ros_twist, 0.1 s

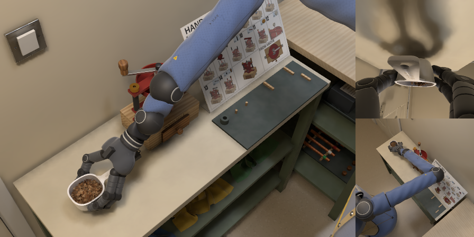R 764 155 61, 31 70 -64, -92 40 -1, 73, tips 0 -45 177, 15 47 179, -15 52 178. Base. Camera 243 515 1095, 34 -53 -78, -84 -55 0

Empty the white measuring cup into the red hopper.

twist: {linear: {x: -0.048, y: -0.146, z: 0.170}, angular: {x: -0.04, y: 0.07, z: -0.32}}
gripper: {position: 0.058}
thumb: {thumb_x: 0.000, thumb_y: 0.000, thumb_z: 0.000}
index: {index_x: 0.000, index_y: 0.000, index_z: 0.000}
middle: {middle_x: 0.000, middle_y: 0.000, middle_z: 0.000}
cmd_vel: {linear: {x: 0.000, y: 0.000}, angular: {z: 0.00}}
